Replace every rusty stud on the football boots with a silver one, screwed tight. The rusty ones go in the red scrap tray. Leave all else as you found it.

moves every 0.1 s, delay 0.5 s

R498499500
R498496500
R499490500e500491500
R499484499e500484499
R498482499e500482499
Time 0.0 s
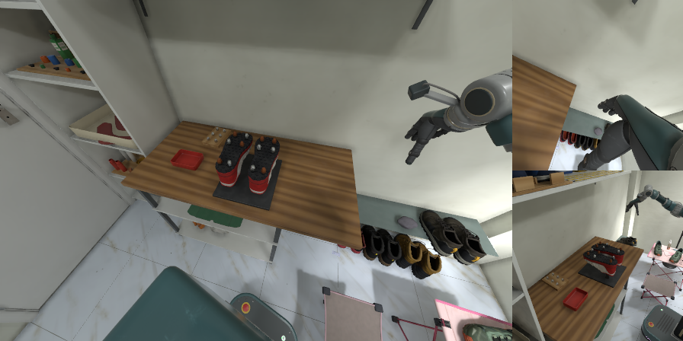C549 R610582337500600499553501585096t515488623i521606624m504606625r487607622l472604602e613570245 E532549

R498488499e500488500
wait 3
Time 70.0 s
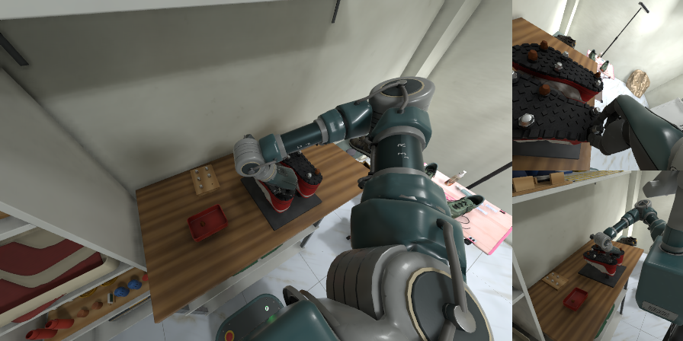C549 R522624331500600500598500520006t515532625i515561626m506543574r490540566l478539559e572547327 E470549

R499499499500553500500m500500497r500500497l500500498
R499499499500554501500m500500497r500500497l500500498
R499499499500554501500e518503491
R499499499501553500500m500500497r500501497l500501498
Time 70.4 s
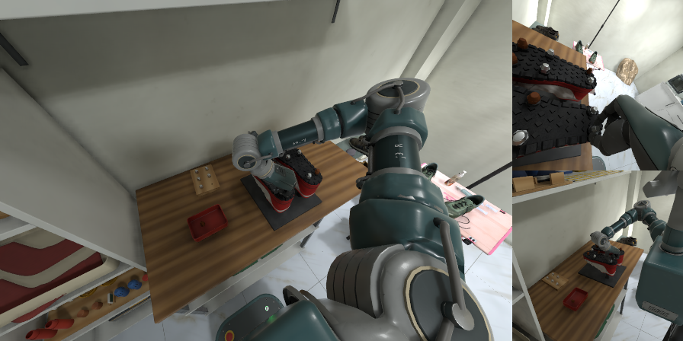C549 R522624331500600500600500497002t515534624i516559625m506544571r490540563l479539557e571548328 E470549

R499499499501553500500
R499500499500554500500m500500497l500501498
R499500499500554501500
R500500499501554501500m500501498r500501499
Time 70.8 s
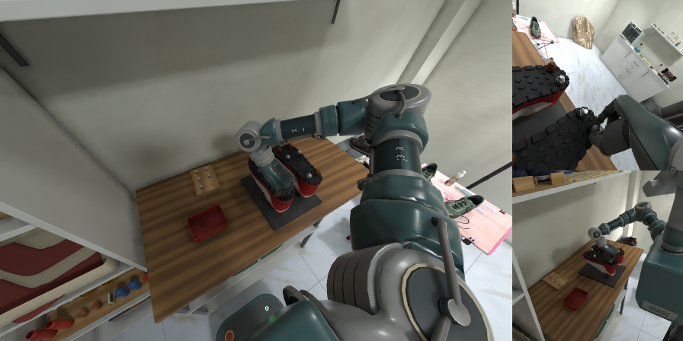C549 R522624331500600500575500433002t515534624i516559625m506544568r490540560l479540554e573550327 E470549

R500500499501553500500
R500500499500552500500
R500500499500547500500r499502499
R500500499501541500500
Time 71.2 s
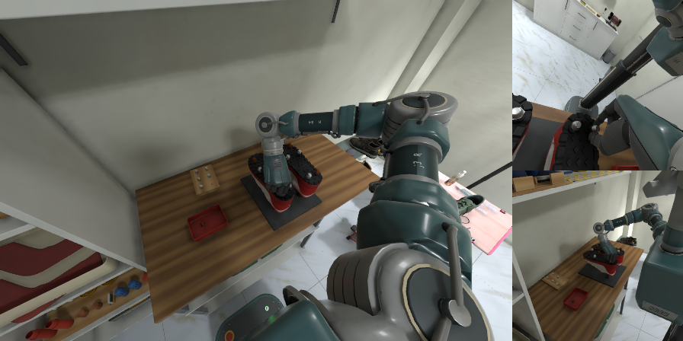C549 R522624331501600500509500400002t515534624i516559625m507544565r490541557l478541552e583552321 E470549

R499500499501532500500
R499500500501524500500
R499500500500517500500t510534484
R499500501500514500500t512534484i506469483
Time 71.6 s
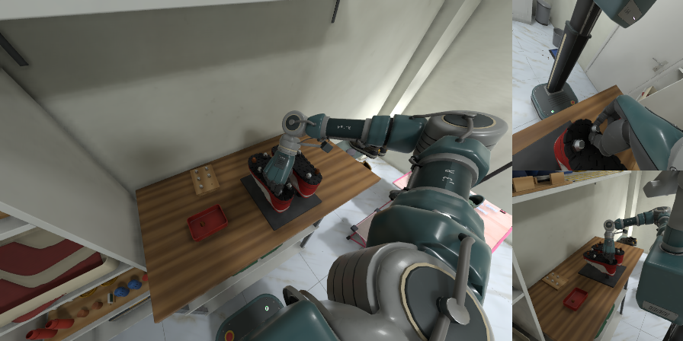C549 R522624332500600499439500421003t515534624i516559625m507545563r490542556l478542551e597555309 E470549

R499500501501511500500
R500500501501509500500t514535483
R500500501501508500500
R500500500500507499500
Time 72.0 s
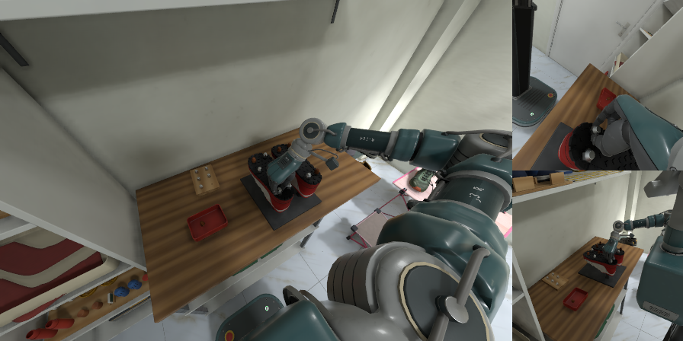C549 R522624332500600499409500458002t510534623i516558625m507545563r489543556l478542551e605558299 E470549

R500500500501506499500
R500500501501505500500t515535483i505471485
R500500501501504500500
R500500501500504499500
